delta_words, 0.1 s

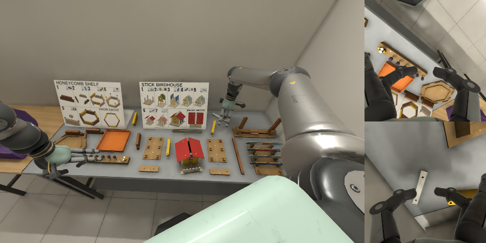R 292 627 627, 0 100 0, -34 0 -94, 32, tips 0 -25 129, 23 102 129, 0 24 131, -23 103 129. L -440 516 208, 0 100 0, -83 0 -56, 28, tips 0 24 129, 23 -103 129, 0 -22 130, -23 -101 131. Base. Camera 680, 0 74 67, 100 0 0

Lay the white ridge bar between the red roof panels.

R right 1 down 16 away 7 tipaway 0 open 1t500500500i500500500m500501500r500499500 L right 0 tipaway 0 open 1t500501500i500501501m500500500r500498498 B500500500
